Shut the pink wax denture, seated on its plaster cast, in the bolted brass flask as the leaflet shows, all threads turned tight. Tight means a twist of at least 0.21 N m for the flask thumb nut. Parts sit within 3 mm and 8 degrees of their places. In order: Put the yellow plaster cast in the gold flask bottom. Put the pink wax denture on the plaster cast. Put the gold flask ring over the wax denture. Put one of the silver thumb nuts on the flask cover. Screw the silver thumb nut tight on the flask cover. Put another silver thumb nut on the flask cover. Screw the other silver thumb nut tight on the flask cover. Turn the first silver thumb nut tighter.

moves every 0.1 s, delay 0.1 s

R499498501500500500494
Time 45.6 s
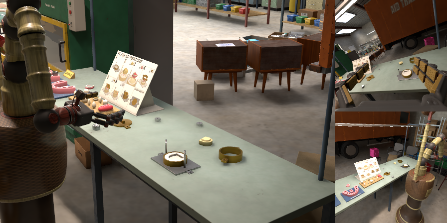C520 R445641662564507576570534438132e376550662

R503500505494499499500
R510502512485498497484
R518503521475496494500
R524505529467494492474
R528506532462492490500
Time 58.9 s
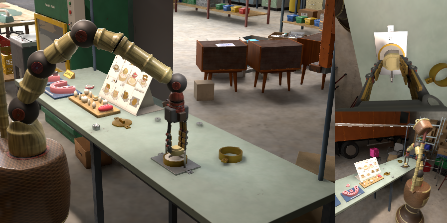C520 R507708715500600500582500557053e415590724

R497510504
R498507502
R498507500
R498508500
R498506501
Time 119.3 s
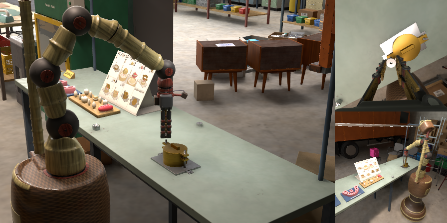C520 R497698730500600500509500400028e415573698

R500505499
R498505498
R499507499
R499509499
R499506499
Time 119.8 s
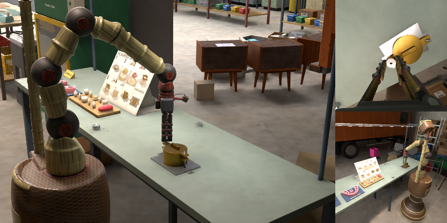C520 R497701730500600500509500400028e416574699

R499501499
hold
hold
R499500499500522500500
R499500499500545500500
R499500499500558500500
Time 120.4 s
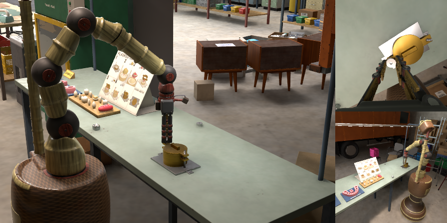C520 R497702730500600500491500400028e417574699

R499500499500559500500
R499500500500560500500
R499500500500560500500
R499500500500560500500
R499500500500560500500
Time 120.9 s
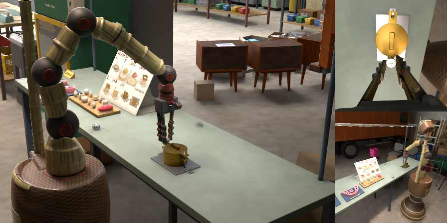C520 R497702730500600500411500455028e417574699

R499500500499560500500
R499500500499560500500
R500500500500559500500
R500500500501559500500
R500500500500560499500
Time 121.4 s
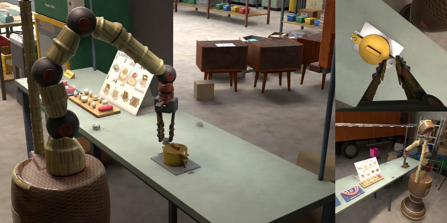C520 R496702730500600500410500543028e417574699

R500500500500560499500e501503501
R500500500500560499500
R500500500500560499500
R500500500500560499500
R500500500500560499500
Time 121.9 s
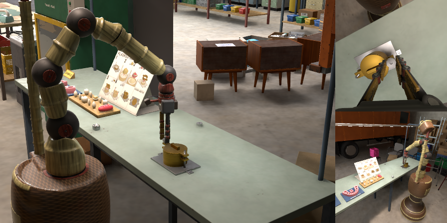C520 R496702730500600500500500600028e417574699

R500500499500559499500
R500500499500559499500
R500500499500560500500
R500500499500560500500
R500500499499560500500
